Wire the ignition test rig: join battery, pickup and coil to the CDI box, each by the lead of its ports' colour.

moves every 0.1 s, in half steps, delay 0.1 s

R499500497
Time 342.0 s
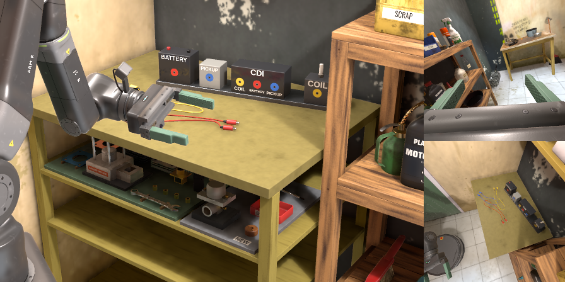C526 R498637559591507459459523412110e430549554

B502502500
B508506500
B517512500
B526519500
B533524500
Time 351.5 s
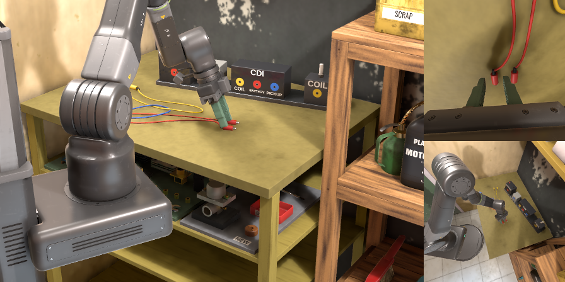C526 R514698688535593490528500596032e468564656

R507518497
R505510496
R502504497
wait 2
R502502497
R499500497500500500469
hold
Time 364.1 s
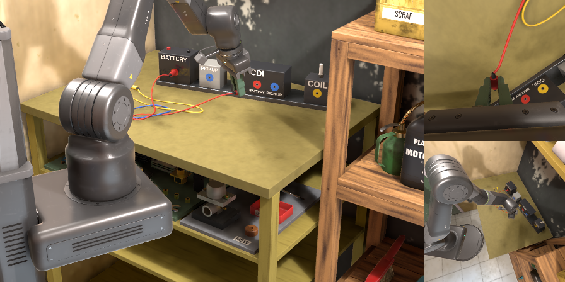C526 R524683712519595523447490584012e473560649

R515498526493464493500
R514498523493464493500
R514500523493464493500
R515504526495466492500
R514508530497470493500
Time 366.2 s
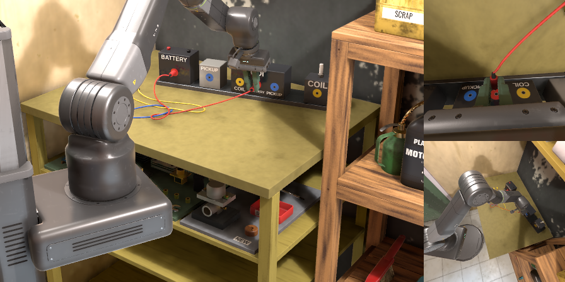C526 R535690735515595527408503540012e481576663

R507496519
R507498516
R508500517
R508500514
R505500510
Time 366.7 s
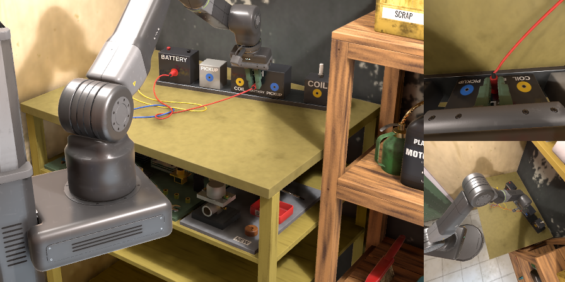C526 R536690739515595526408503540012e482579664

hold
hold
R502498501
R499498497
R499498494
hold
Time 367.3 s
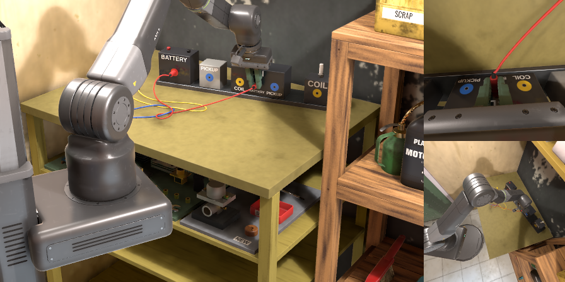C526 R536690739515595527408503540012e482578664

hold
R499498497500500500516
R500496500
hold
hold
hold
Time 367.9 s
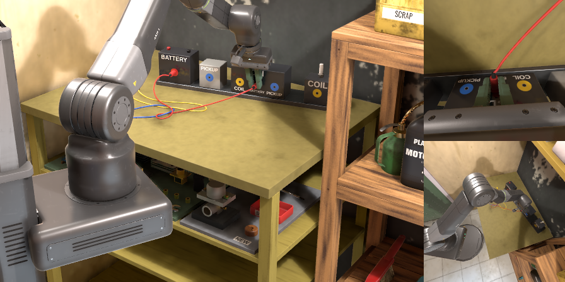C526 R536690739515595527408503540028e482578664

hold
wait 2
R491478485
R481460474500496500503
R458460472496484500500
R438476478492472498500
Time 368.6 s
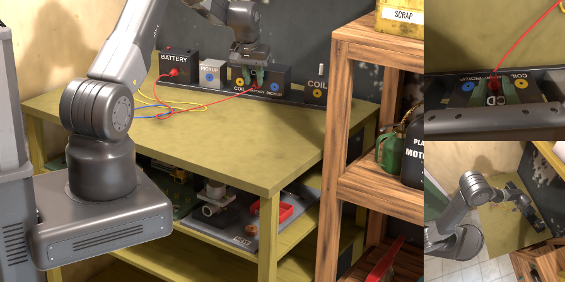C526 R533684736514595527407503537029e479572660

R428488486493466496500
R429496489495466497500
R431500490496464495500
R430500492498464492500
R430500492500464493500
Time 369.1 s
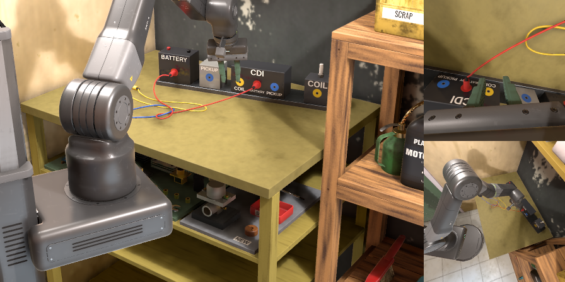C526 R514682733510596526401509505031e469565657

R430498492500464493500
R430498492501464491500
R430500492501464491500
R430498492500464493500
R430500492499464494500
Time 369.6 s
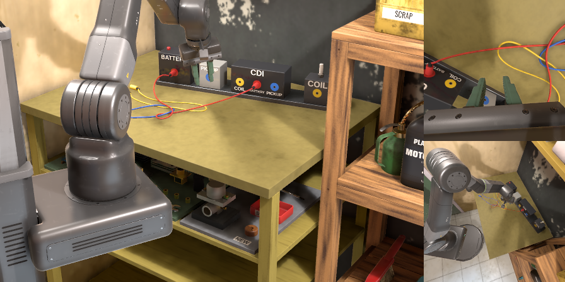C526 R494683731509595529406517471031e459561655

R428500491497464493500
R428500491496466495500
R430500492495464497500
R431500490493464500500
R431500490492464502500
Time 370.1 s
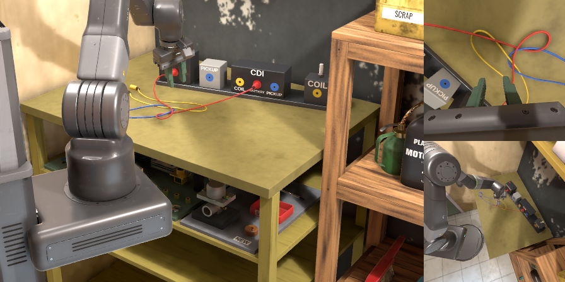C526 R475683730503596527423520440031e450559654

R431500490489466503500
R434500490489466503500
R434500490490464505500
R434498490490466508500
R435500488489466510500
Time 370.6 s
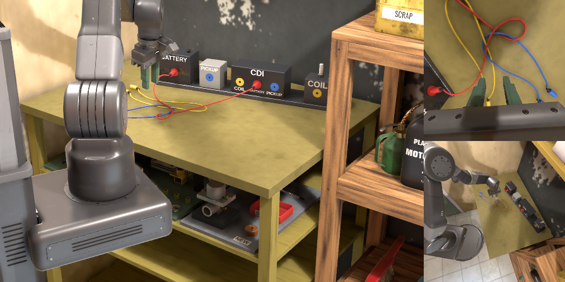C526 R456684727492598517447510416031e444559655

R435500488489466510500
R435500488492466509500
R434498490494466510500
R434500490495466511500
R433500491497464512500
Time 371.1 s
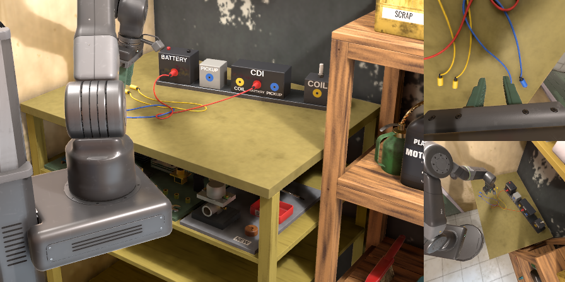C526 R437684725480598504477500403031e438561657

R434500490498464511500
R434502490501466510500
R438510490504468509500
R455524493503476507500
R474532496501484506500
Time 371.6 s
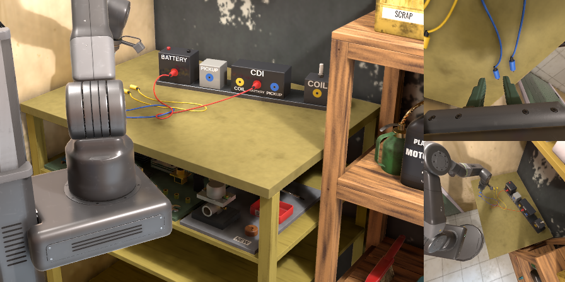C526 R419686723471596496510499400031e431564659

R489522498
hold
hold
hold
hold
hold
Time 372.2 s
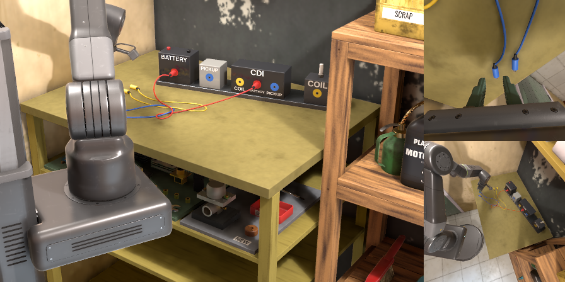C526 R417690723469595495515500401031e431566661

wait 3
R498512496500496500500
R495524492500492500500
R493530493500492500500
R491530495
R493528496
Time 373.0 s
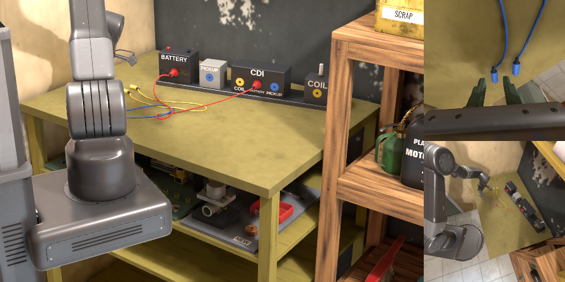C526 R415696722470595494519500402031e429570664

R493524496
R495516497
R497510498
hold
hold
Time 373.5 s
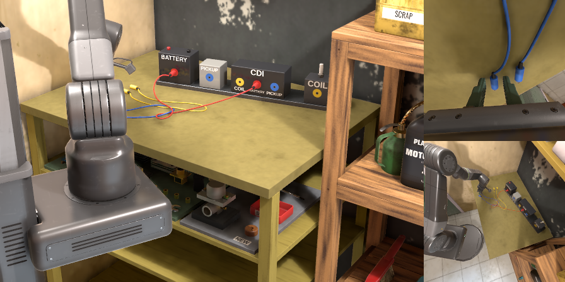C526 R414700721470595494519500402031e428572666

R499500497500500500469
hold
hold
hold
R501500498
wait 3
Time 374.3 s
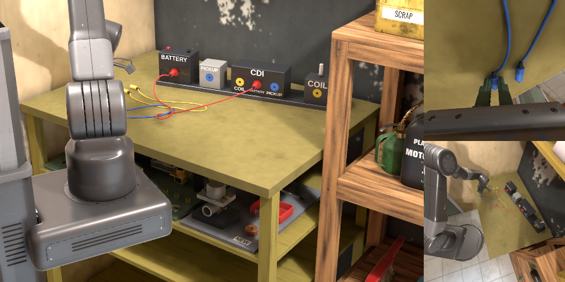C526 R414700721470595494519500402012e428572666

R506476499500502500500
R512454500499508497500
R524452503499520494500
R536462506498532492500
R541468509499536490500
R542470507501536491500
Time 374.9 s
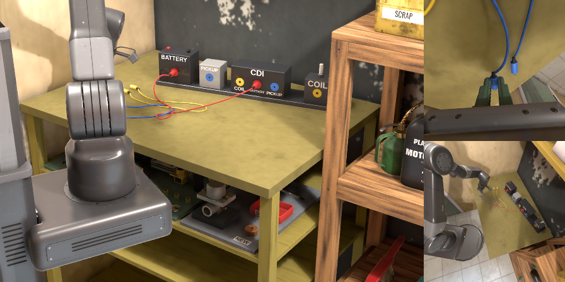C526 R420691722474596498501498400012e431565660

R541472509504536490500
R541476509506536490500
R544482508508536491500
R546486509510534492500
R548492511510534492500
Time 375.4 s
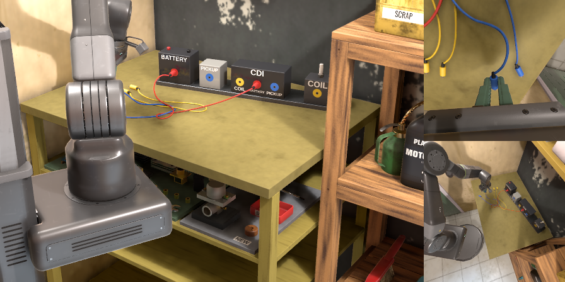C526 R432684725483598510467504406012e435559654

R550496510510536492500
R550498510511536493500
R550498510512536496500
R550498510511536497500
R553498509510536499500
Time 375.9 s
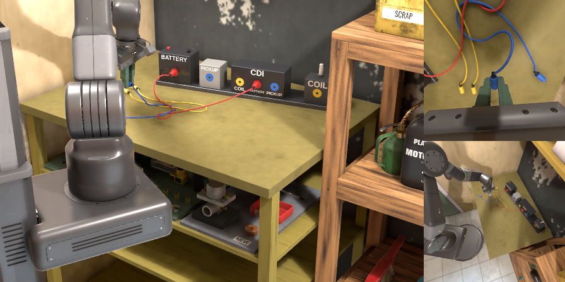C526 R446684729495597524437515424012e439558653

R553498509509536501500
R551498508505536503500
R551498508504536505500
R553498509504536505500
R554498508500536507500
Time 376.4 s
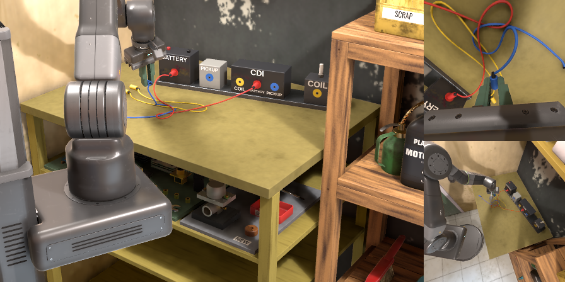C526 R460683731502595530414517451012e444559654

R552498506499536509500
R552500506499538509500
R551500505498536508500
R551498505498536508500
R551498505498536508500
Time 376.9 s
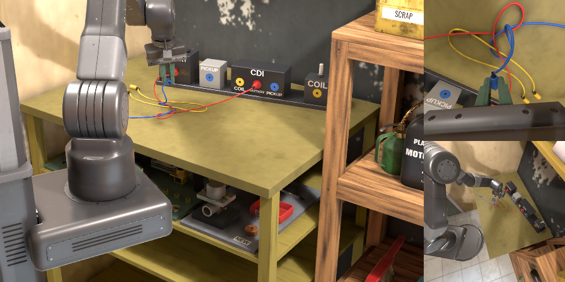C526 R475684734504596528402509484012e452561657

R551498505500536507500
R551500505500536507500
R551500508503536507500
R549500512504536505500
R542508519505532503500
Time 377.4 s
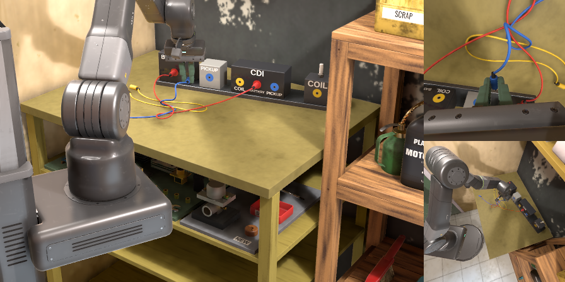C526 R489684736507596526402501519012e458564659

R535518531508526502500
R527524536506522501500
R521524531504516500500
R510514518504508500500
R502502504
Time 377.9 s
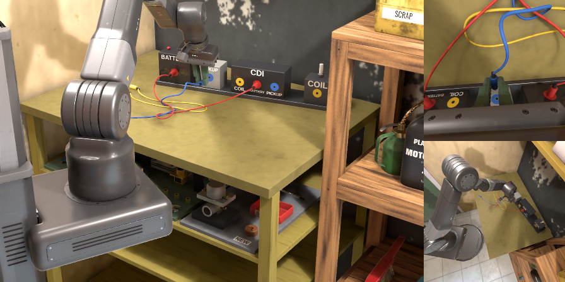C526 R498690745511595529408498540012e462572665

hold
hold
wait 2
R498498499
R497498498
hold
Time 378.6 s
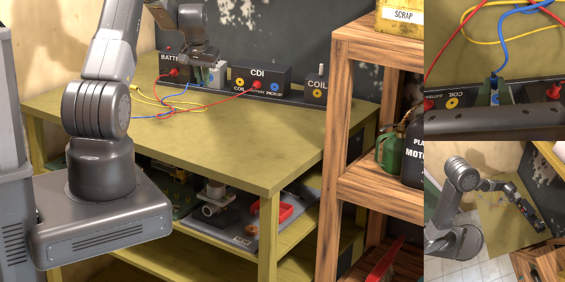C526 R498690745510595529408498540012e462572665

hold
hold
R505498515
R510498530
R510498530
R510498522
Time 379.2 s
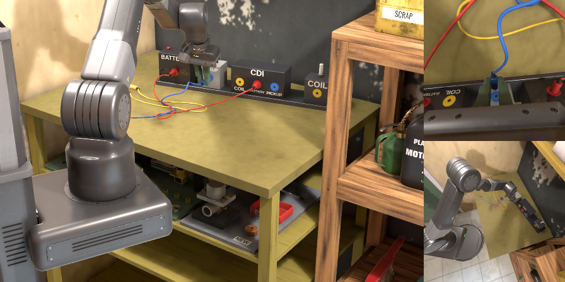C526 R499690749510595529408498540012e462575668

R507498519
R508496517
R508496517
R507498519
R505498515
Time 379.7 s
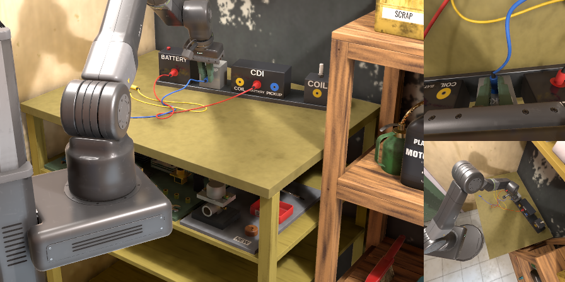C526 R501690754510595529408498540012e464579670

hold
hold
R502496504
R500496496
R499496494503500499500
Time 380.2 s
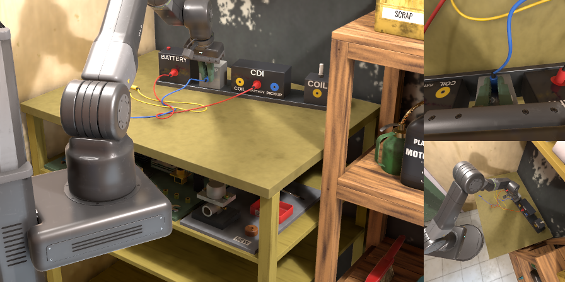C526 R501690754510595529408498540012e463578670

hold
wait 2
R501496498500500500516
hold
R500496500
hold
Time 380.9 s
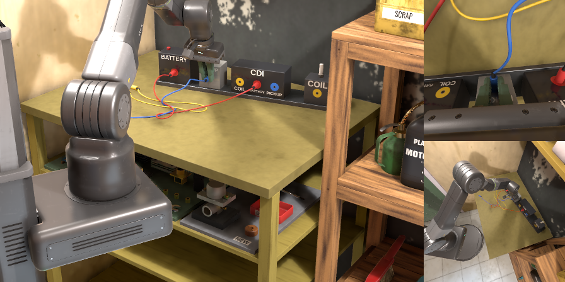C526 R501690754510595529408498540028e464578670

hold
hold
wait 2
R495478485
R486458470498496499503
R471460463497484498500
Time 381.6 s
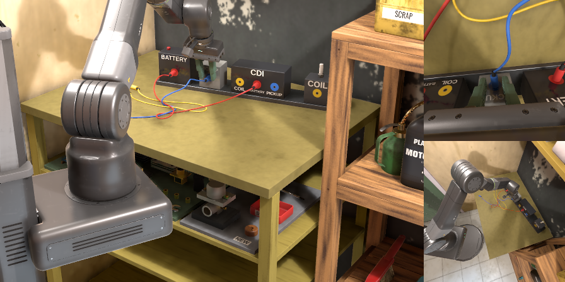C526 R500685751510595529408498539028e462574667

R458476465495472497500
R454488472494466494500
R455496474494464494500
R454500476497464493500
R455500477500464493500
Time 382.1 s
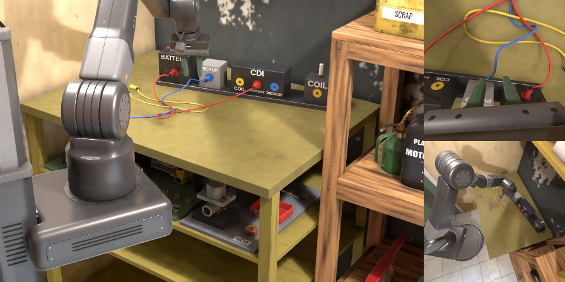C526 R488682744506596527400504509031e457567662

R454500476501464491500
R454498476501466491500
R455498477501466491500
R455500477502464489500
R455500477501464491500
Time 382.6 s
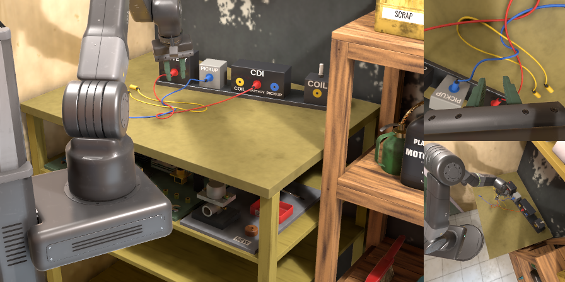C526 R475683738505595530404514475031e450562658

R455500477500464493500
R456500475500464493500
R454498476497464493500
R455500474493464496500
R455502474492464498500
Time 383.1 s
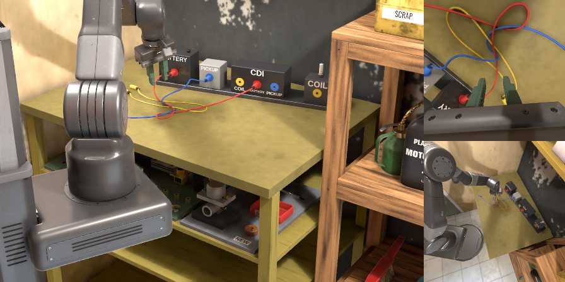C526 R462683732501596529420518443031e445559654

R456500475493466500500
R456500475492466502500
R456500475489464503500
R456500475489464503500
R456500475490466505500
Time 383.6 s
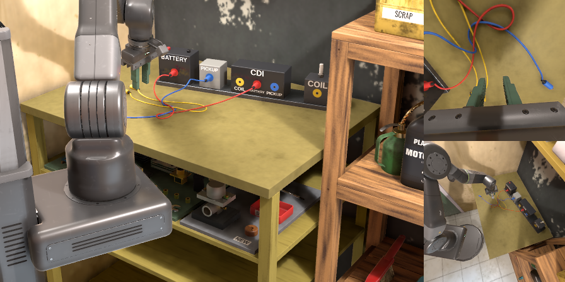C526 R450683726492598519444511418031e441558653

R456500475490466508500
R457500474490466508500
R457500474490466508500
R456500475492464509500
R456500475494464510500
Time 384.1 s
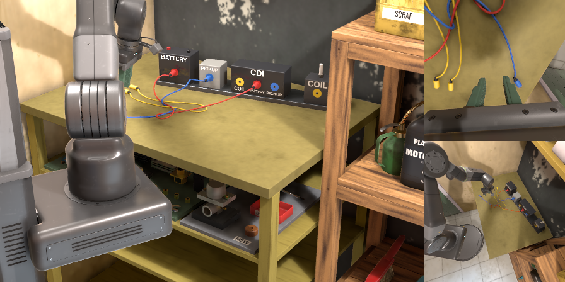C526 R438684719480598506474500403031e439558653

R457500474496466510500
R456500475498466511500
R458504477501466510500
R460510480502468508500
R469522486503474507500
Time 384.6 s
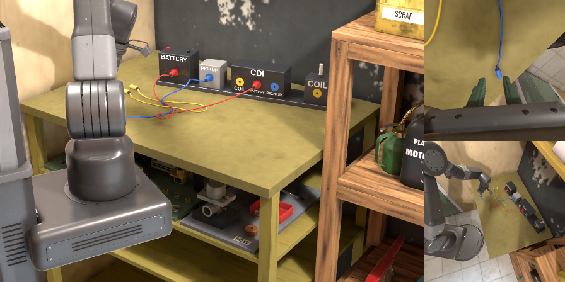C526 R426685713471596497507498400031e435559654

R480532490502482504500
R491522495501490503500
R498506499
hold
hold
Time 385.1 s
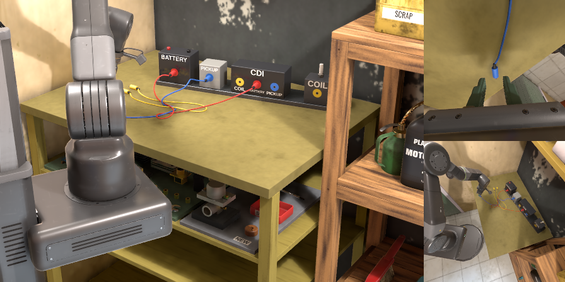C526 R423690712470595495516500401031e434561657

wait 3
R503500499
hold
hold
R499498497
R499500497
R496510495500498500500
R493522493
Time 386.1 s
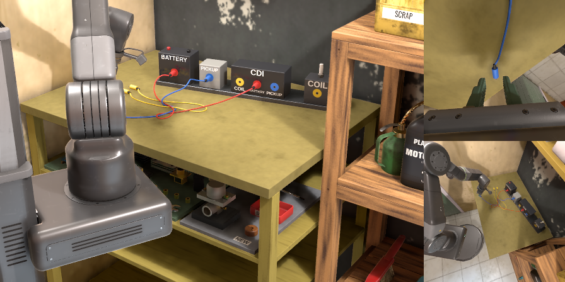C526 R423690712470595495516500401031e434562657

R490528494500498500500
R491528495
R491526495
R493524496
R495516497
